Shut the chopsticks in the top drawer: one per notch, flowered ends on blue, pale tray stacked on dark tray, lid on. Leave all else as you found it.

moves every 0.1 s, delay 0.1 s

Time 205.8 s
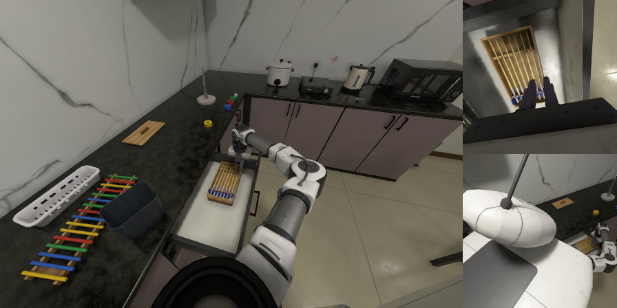C542 R507656399500600500596500473016e550581319 E486543

R496441497500499500500
R488438492500495501500
R477442485500491501500
R466450478500487500500
R458458473499484500500
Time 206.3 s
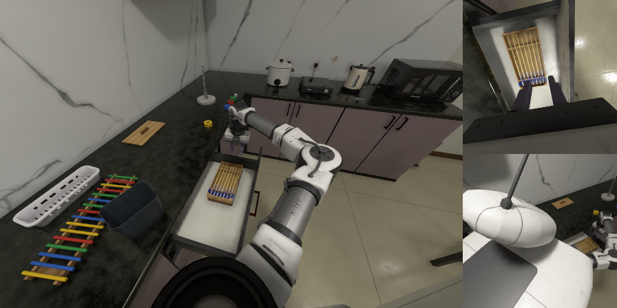C542 R500626394499600501598501482034e551566317 E486543

R452465470499482501500
R450469468499481501500
R449473467499480501500e488491507
R448476466499480501500
R446480465499479501500
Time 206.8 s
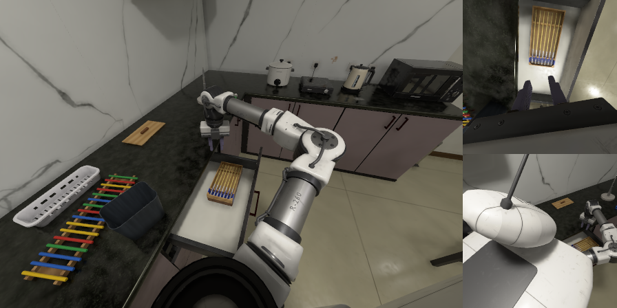C542 R473608376498600500598502520034e545558320 E486543

R445483465500479501500
R445487464499479502500
R445490464499479502500
R444493464499478501500
R444495464499478501500
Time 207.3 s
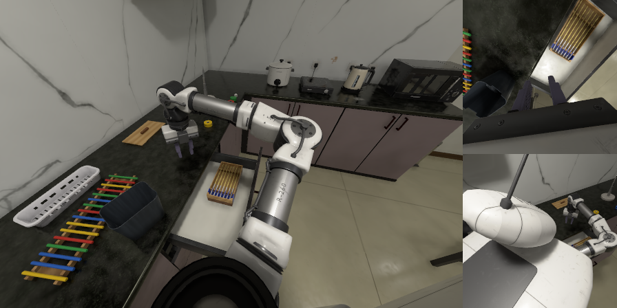C542 R444601357497600498583503556034e531555328 E486543

R445497464499479501500
R448498466499480501500
R459499473499484501500
R472500482500489501500
R485500490500494501500
